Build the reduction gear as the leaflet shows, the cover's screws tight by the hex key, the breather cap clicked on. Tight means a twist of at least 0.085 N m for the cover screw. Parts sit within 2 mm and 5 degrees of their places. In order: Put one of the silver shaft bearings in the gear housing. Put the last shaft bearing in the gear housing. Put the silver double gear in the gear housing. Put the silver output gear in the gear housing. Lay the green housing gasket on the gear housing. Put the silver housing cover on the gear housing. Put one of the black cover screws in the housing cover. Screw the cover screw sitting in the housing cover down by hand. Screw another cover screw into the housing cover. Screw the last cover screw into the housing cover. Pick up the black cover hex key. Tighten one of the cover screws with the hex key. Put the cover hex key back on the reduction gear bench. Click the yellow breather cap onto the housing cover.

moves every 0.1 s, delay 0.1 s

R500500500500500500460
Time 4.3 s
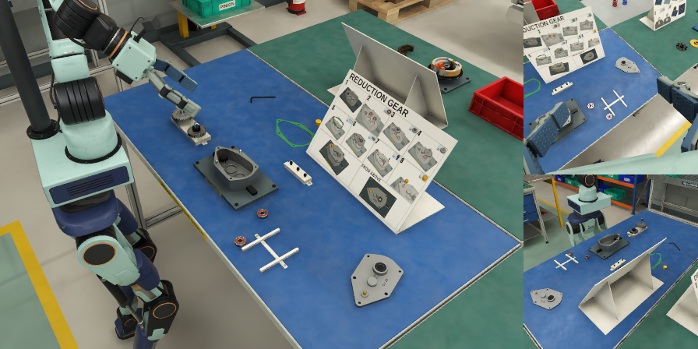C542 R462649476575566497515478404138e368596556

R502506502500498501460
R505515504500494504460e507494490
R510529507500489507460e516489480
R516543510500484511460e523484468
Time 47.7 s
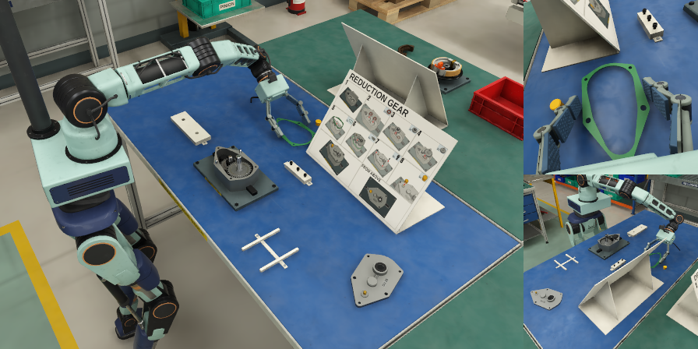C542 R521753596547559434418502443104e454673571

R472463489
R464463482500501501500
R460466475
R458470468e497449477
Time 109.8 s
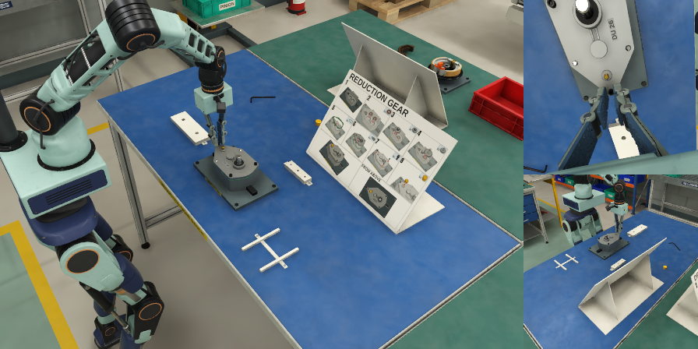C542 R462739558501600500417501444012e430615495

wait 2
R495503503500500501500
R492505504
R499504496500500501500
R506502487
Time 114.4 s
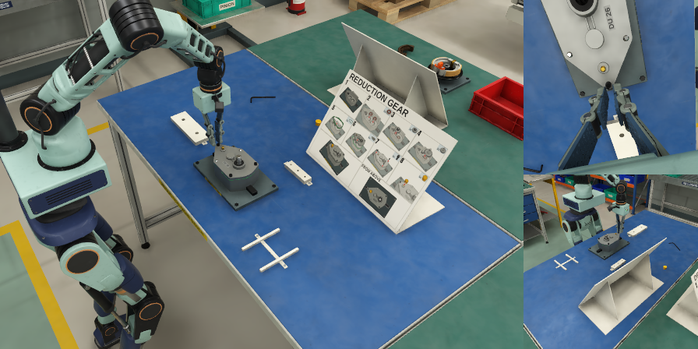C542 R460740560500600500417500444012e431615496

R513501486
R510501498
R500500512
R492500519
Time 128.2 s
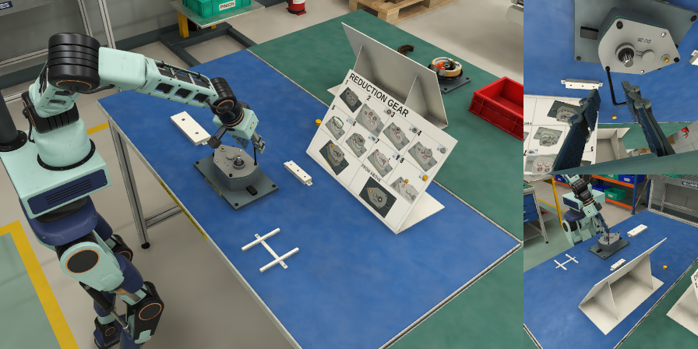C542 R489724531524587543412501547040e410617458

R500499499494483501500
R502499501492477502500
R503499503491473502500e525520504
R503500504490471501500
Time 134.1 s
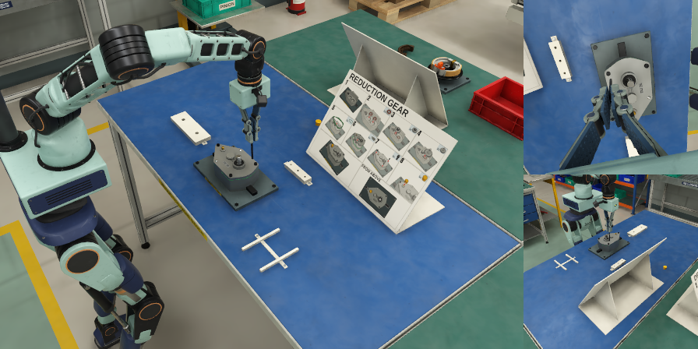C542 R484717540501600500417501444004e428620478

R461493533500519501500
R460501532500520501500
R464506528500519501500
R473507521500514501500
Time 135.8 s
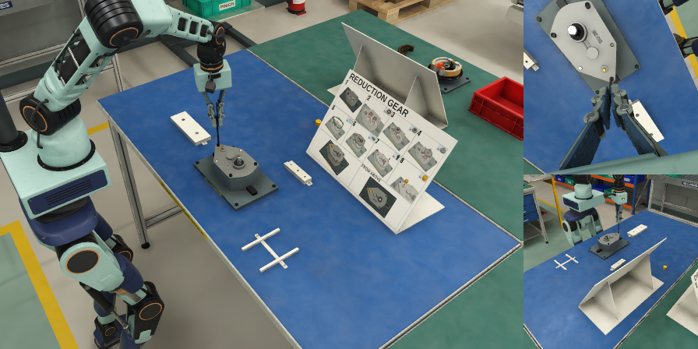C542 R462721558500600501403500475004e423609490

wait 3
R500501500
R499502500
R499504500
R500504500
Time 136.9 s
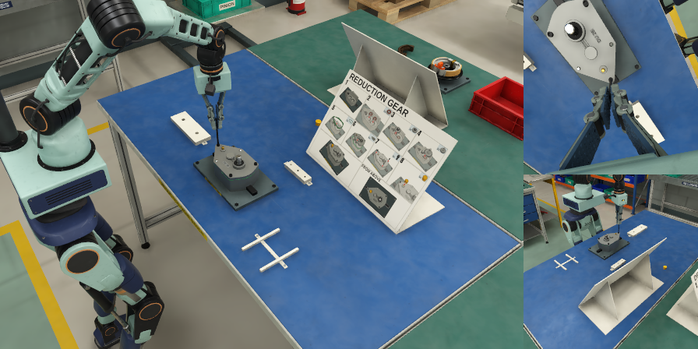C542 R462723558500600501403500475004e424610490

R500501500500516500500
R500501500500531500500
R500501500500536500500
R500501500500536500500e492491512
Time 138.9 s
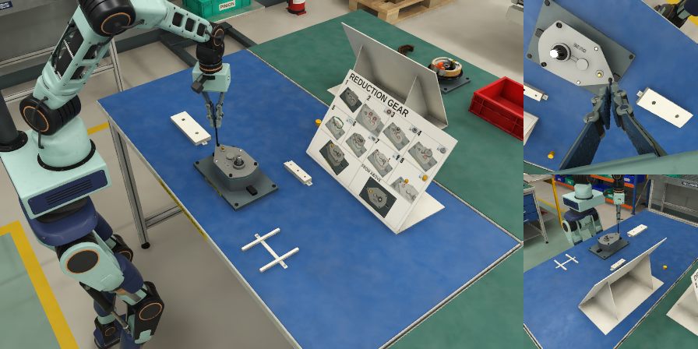C542 R461720556500600501401499515004e417604494

R489486468500509500500e470484485
R496491458500515500500e471488483
R511498455500519501500e483495485
R523503456499521501500e497502487
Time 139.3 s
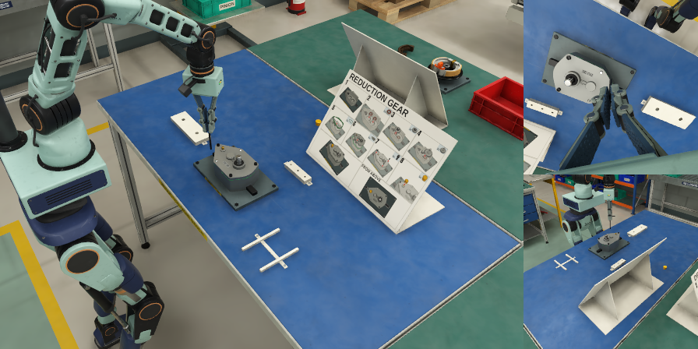C542 R461716537500600502408500539004e405598487

R532507462499520501500
R534508467499518500500
R526506477499513499500
R516504487499508499500
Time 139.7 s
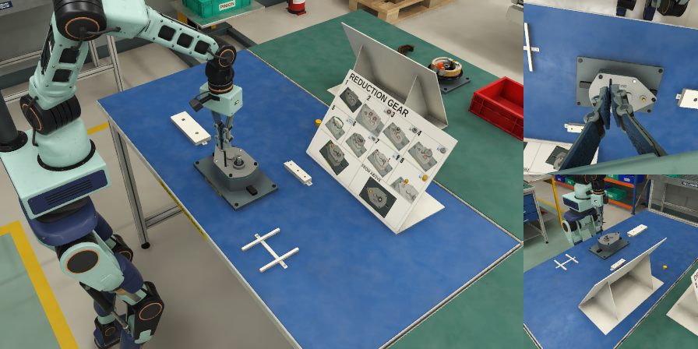C542 R472719525499600501419499558004e410603483

R508502494
hold
R501500500500500499500
hold
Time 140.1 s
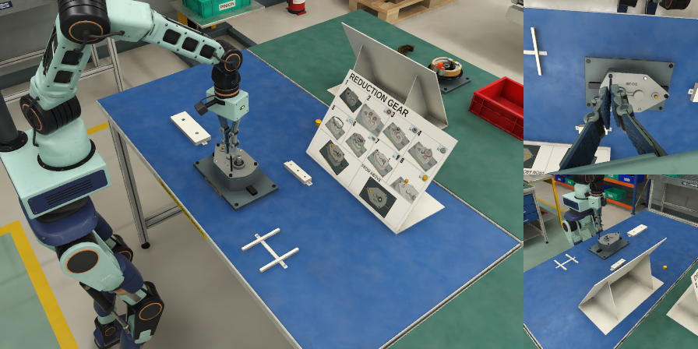C542 R474719523500600500420500561004e411603483

hold
R499501499
R498503498
R497504498
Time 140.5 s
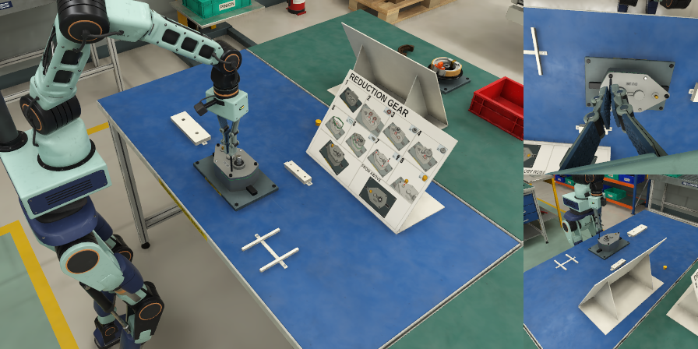C542 R474720523500600500420500561004e410603483

R497505498501499500500
hold
R500501500500500500500
hold
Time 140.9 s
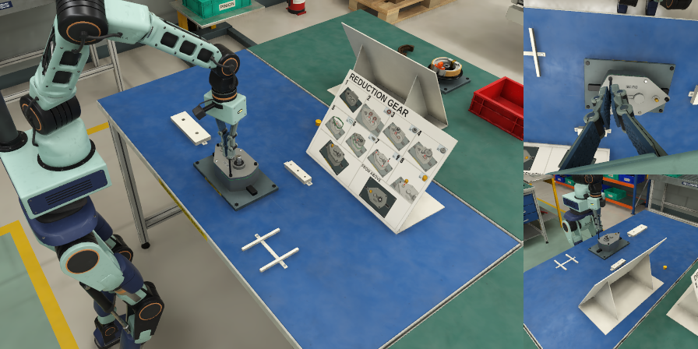C542 R473721522500600501420500560004e410603482

R500500500
hold
R500501500500500499500
R500502500
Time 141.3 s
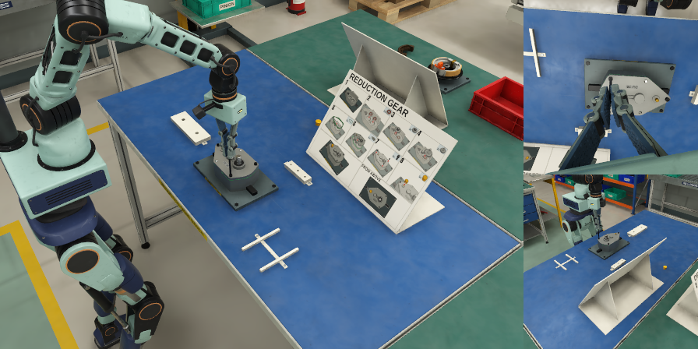C542 R473721522501600501420500560004e410603482

R500503500
R500503500
R500504500
R500503500
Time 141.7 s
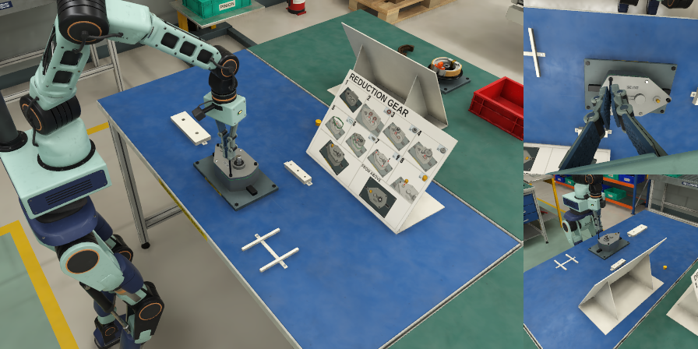C542 R473723522501600501420500560004e411603482

R500502500
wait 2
R500502500500515500500
R500501500500531500500e498496509
R500501500500537500500
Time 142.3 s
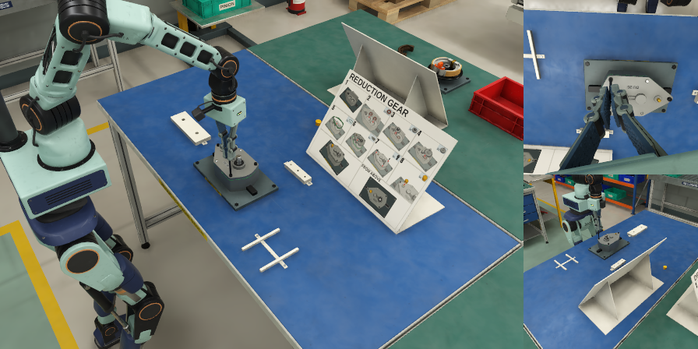C542 R473723522501600501430500572004e410602484

R500501500500537500500
R500501500500536500500
R500501500500536500500
R500501500500536500500
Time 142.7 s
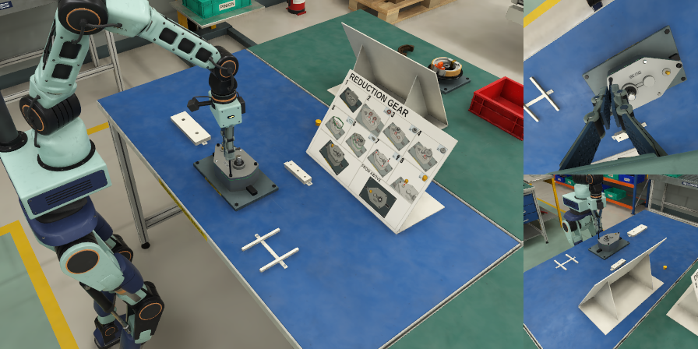C542 R473723522501600500478500598004e409600490

R500501500500537500500e499497510
R500501500500536500500
R500501500501536500500
R500501500500536500500
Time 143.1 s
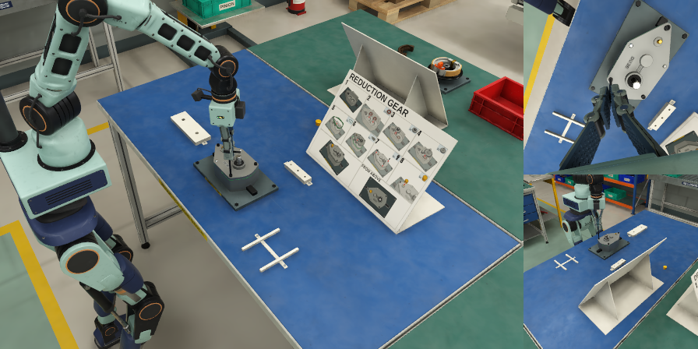C542 R473723522501600500533500595004e409598495

R500501500500536500500
R500501500500536500500
R500501500500535500500
R500500500500495500500
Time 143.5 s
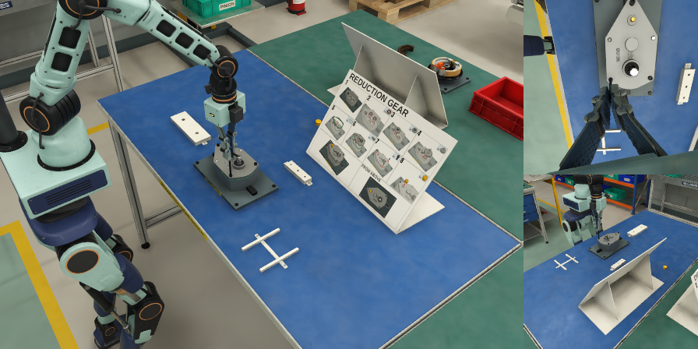C542 R473723522501600500581500559004e408597500

hold
hold
hold
hold
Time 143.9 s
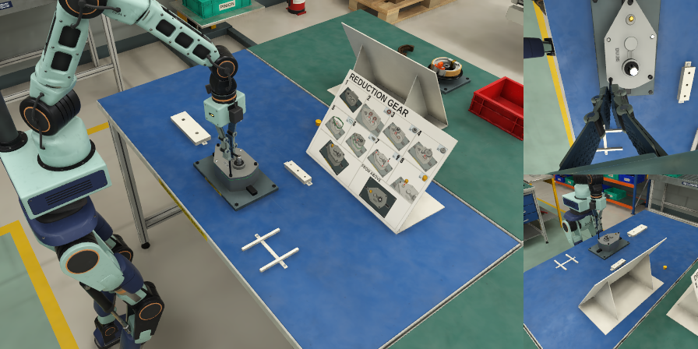C542 R473723522501600500570499572004e408597499

R500500500500513500500
R500500500500523500500
R500500500500517500500
hold
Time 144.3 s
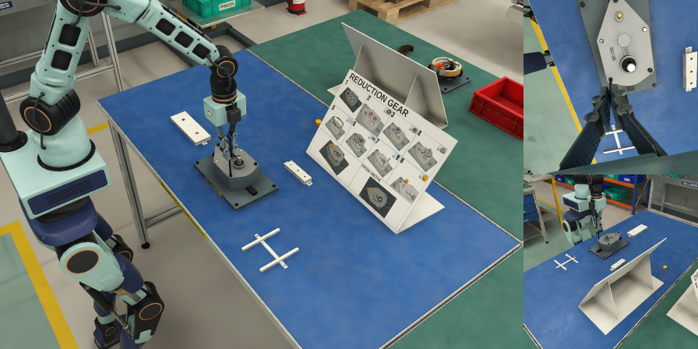C542 R473723522501600499583500555004e408597501

hold
R500500500500496500500
R500500500500491500500e501501494
R500500500500488500500
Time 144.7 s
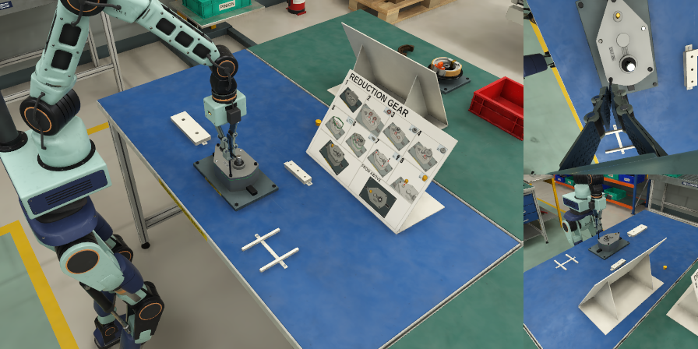C542 R473723522501600499579500562004e408597500

R500500500500488500534
R500500500500492500500
hold
hold
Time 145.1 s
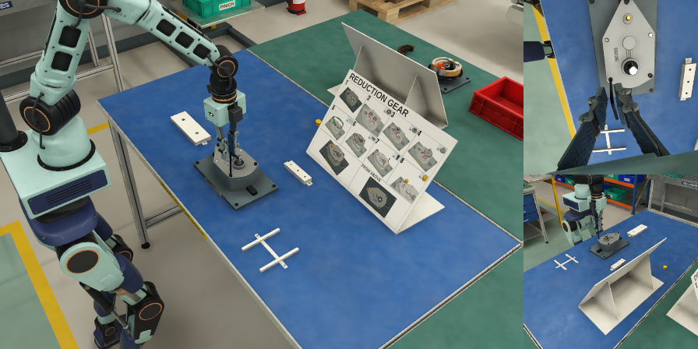C542 R473723522501600500572500569029e408597499

hold
hold
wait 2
R502500499501504501500
R504500498501510502500
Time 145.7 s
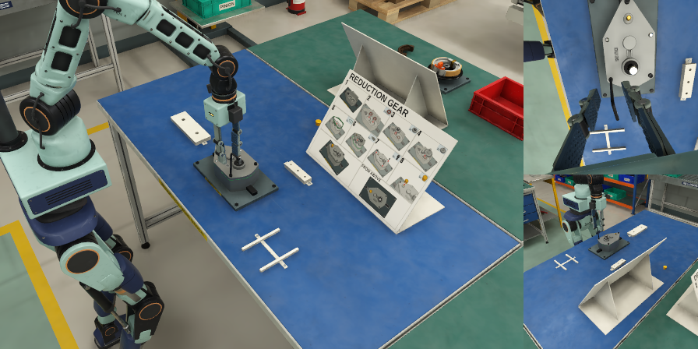C542 R473723522501600500573500568040e408598499

R505500498499519502500
R505500500497525502500
R504500502493528501500
R503501503490531500500
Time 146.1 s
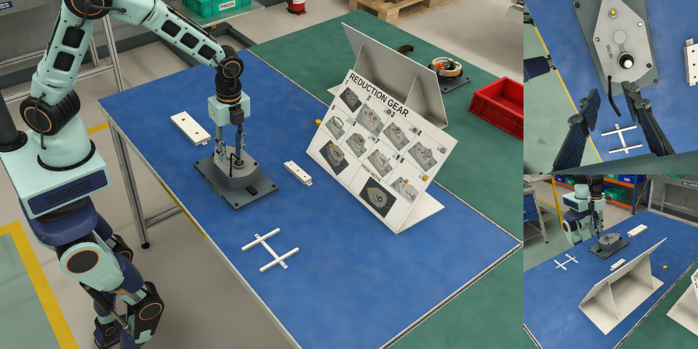C542 R475723522497600496592505538040e411599503

R503500504488531500500
R503500504487531501500e514509521
R504500504486531502500e519513520
R504501503487531503500
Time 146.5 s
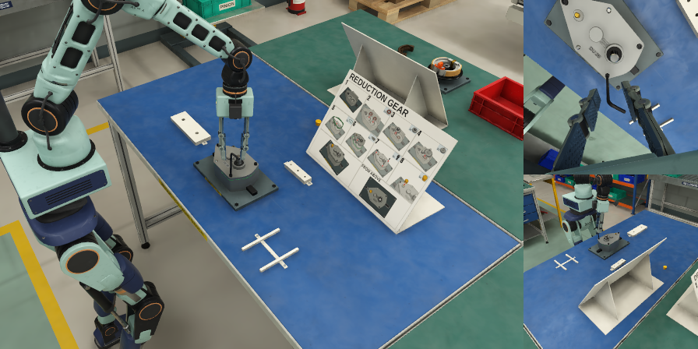C542 R476723523491598482600509496040e418603512

R504501503487531505500
R504501503488530506500
R505501502489529507500
R504501501490526507500
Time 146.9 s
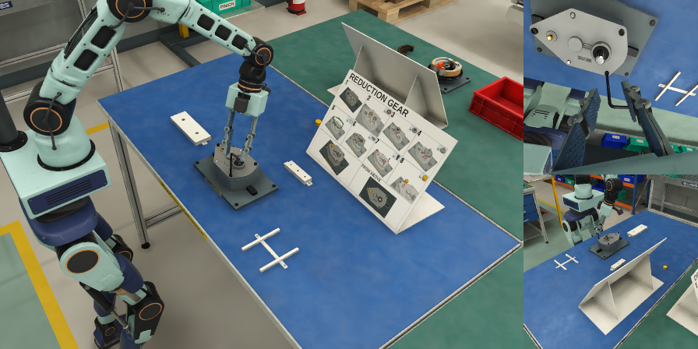C542 R478723525472592472586511450040e429613520

R503501501492520505500
R502501501495513503500
R500500501498506502500
hold
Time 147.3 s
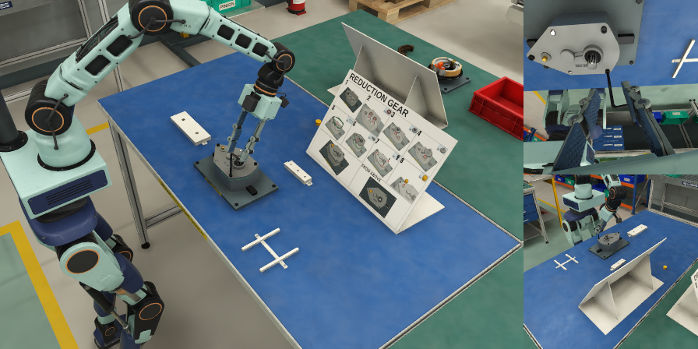C542 R480724525458586472568510428040e435620523

hold
R499500499500499499480
R498500498
R497500497500499499500
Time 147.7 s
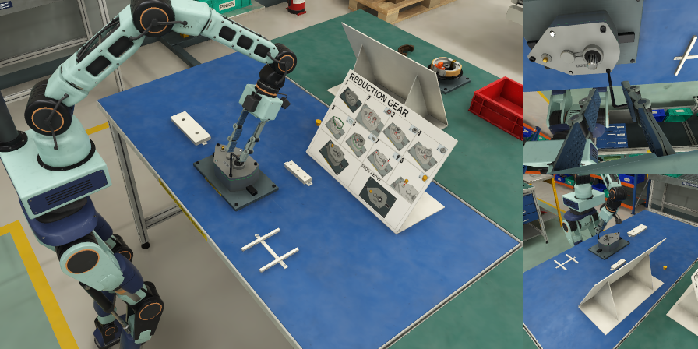C542 R479724525458586472569510428036e435620522

R496501497500498499500e496495495
R496501497
R497500498500499500500
hold
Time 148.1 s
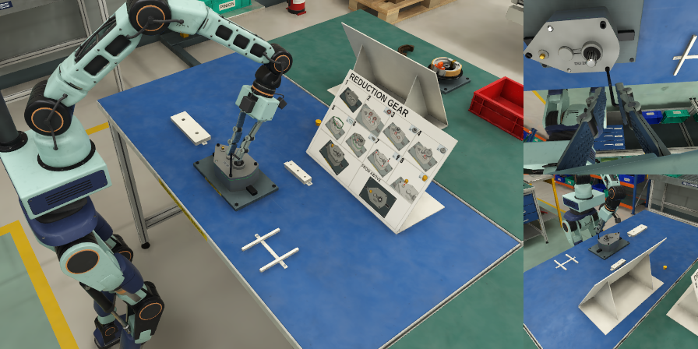C542 R477724524460587471570509429020e433618521

hold
R500500500500500500480
hold
hold
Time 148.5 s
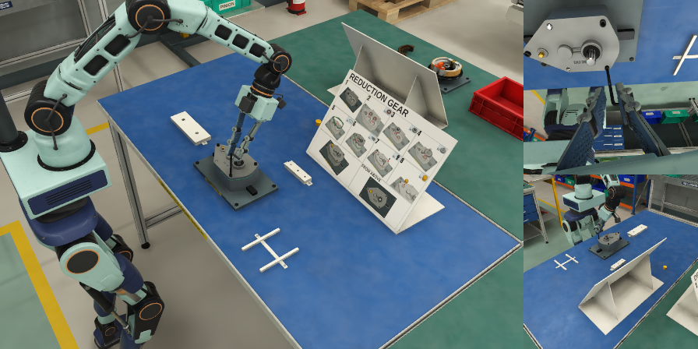C542 R477724524460587471571509430014e433618521

hold
hold
hold
hold
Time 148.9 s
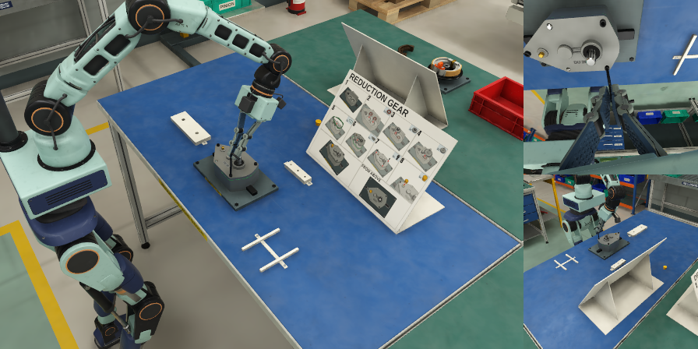C542 R477724524460587471570509430005e433618521

hold
R500497499
R499494500500499500500
R497488502501496499500
R494484506502493498500
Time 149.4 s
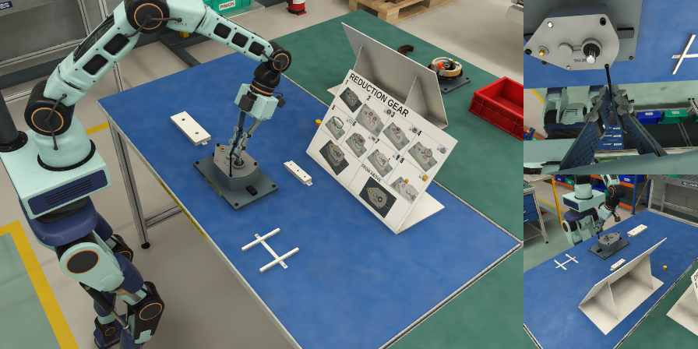C542 R477720524462588470573509433005e431616521

R488484512503486497500
R484487517504479497500
R483490521506474497500
R485494523507472497500
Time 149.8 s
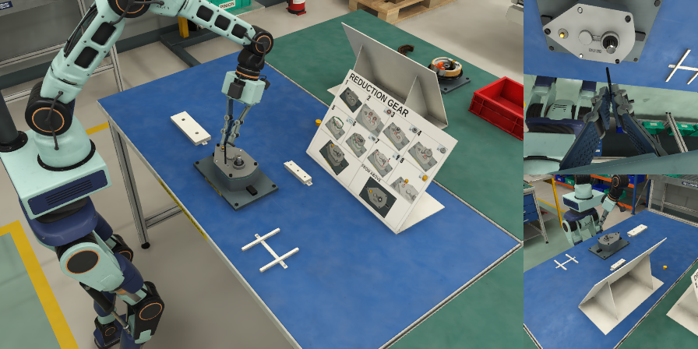C542 R470715532477592467592509461005e420606522

R488498524508472497500
R490500525508472498500
R492501524508471499500e483488494
R493501524508471499500e486490493
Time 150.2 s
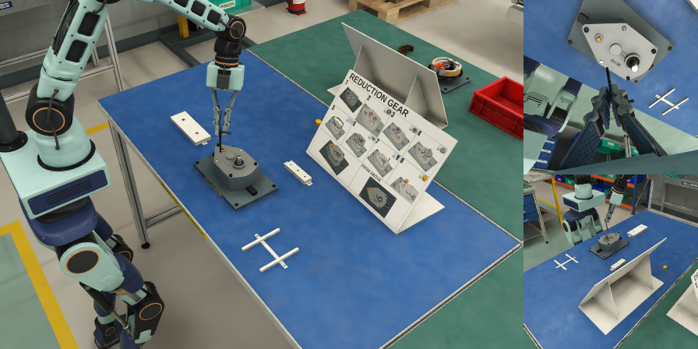C542 R466715542492595471600508500005e411599522

R494502523508472500500
R494502524509472502500
R495503524508472503500
R496503523508472503500
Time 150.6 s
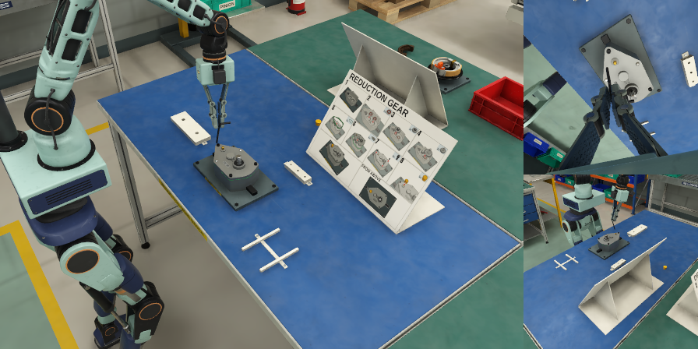C542 R464716553501598482588507547005e407597520

R496504524508471504500
R497503523507472505500
R497504524506471506500e513507494
R497505524506471506500e516509494
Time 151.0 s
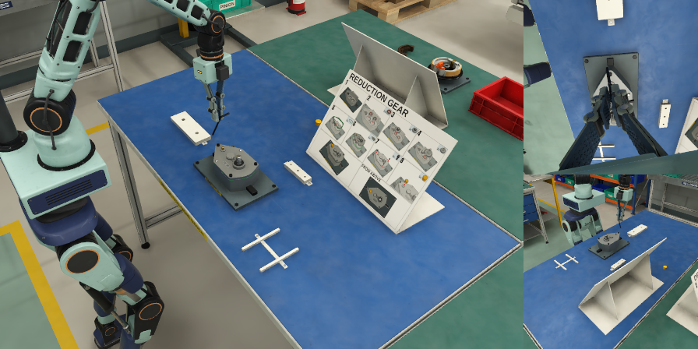C542 R462718564499600492559507581005e410598518

R498505523505471507500e519511496
R498504523504472507500e522514498
R498505524503472508500
R498506524503471508500
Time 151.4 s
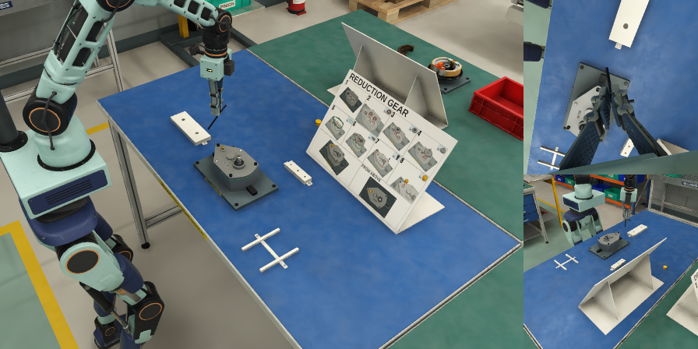C542 R461719572491600496524506597005e419604517

R499506524502471508500
R500506523501472508500
R500506523500472508500
R500507523499472508500
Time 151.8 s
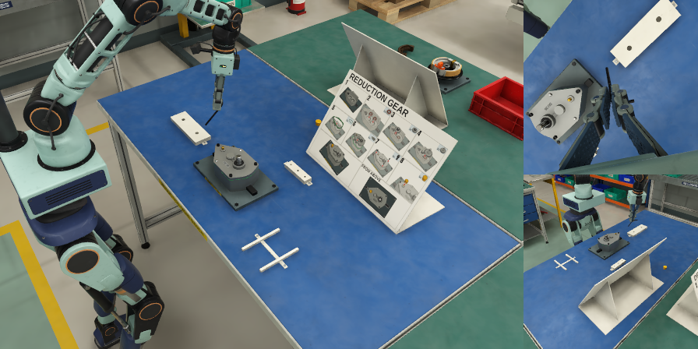C542 R461722583481598492480505598005e430615523

R500506522498472507500
R501506522497472507500e517531528
R502507522496472507500e514534533
R502508523495471507500e508534538
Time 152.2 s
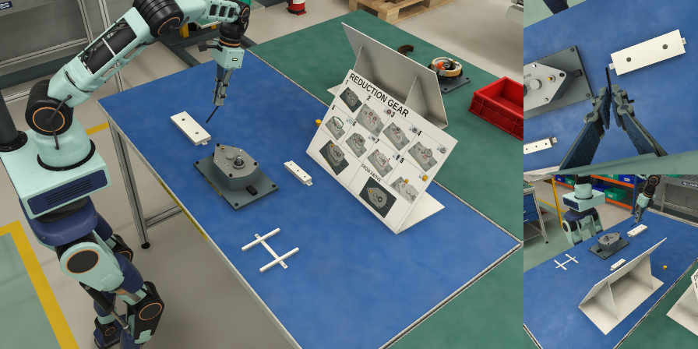C542 R462725594476594476436503577005e438629535

R502508524495471506500e502533542
R502508523494471504500e496532543
R503508522493471503500
R504508523493471503500
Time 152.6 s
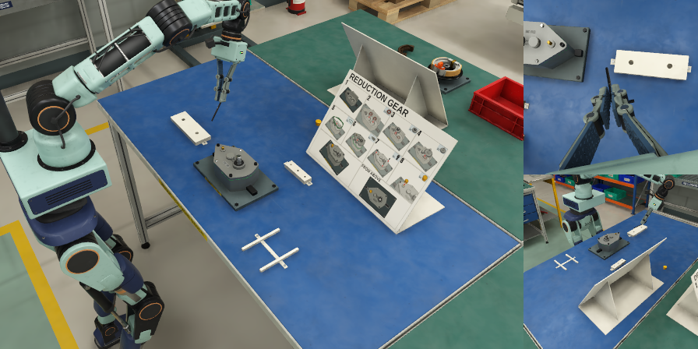C542 R463729604483589458409503542005e437644554

R505508523492471503500
R506508522492471502500
R506508523492471500500
R506509524492471499500
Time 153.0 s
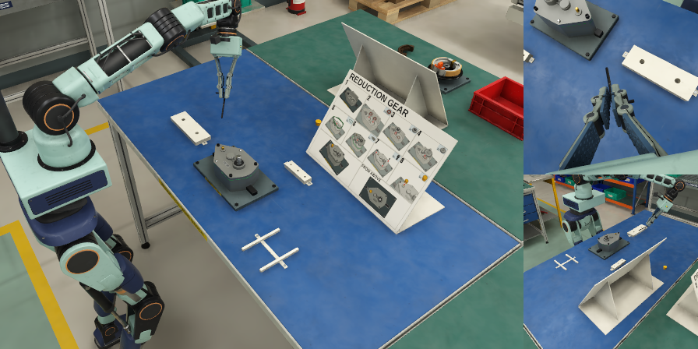C542 R465732612499583445400501505005e428658573

R507510524492471499500
R508510523492471498500
R509509523492471496500
R510509524493471496500
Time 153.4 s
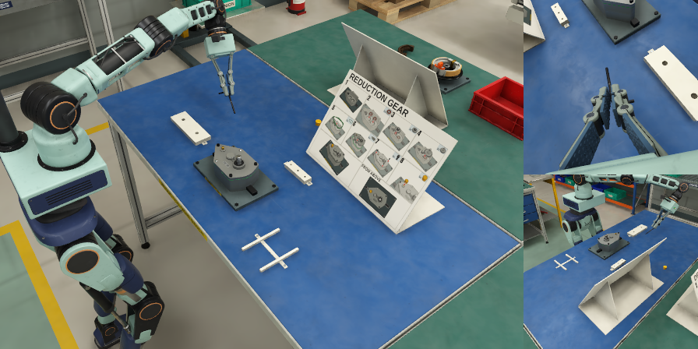C542 R468736622526576440407501462005e416667584

R510511525493470495500
R511512524494470495500
R511511524495471494500e499487500
R512511524495471494500
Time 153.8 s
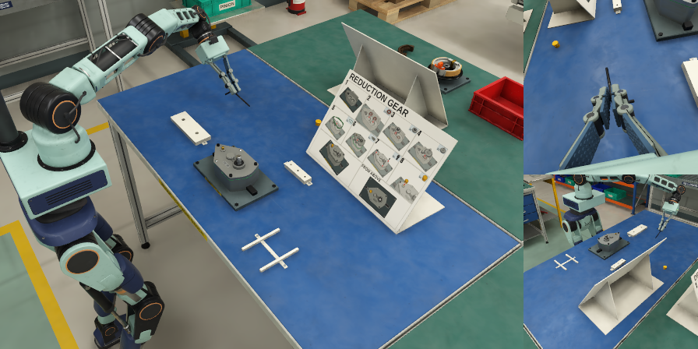C542 R473741634559565453437501422005e412666587

R513513524496471494500
R514514524497472493500
R518516524498471492500
R520519523498472493500
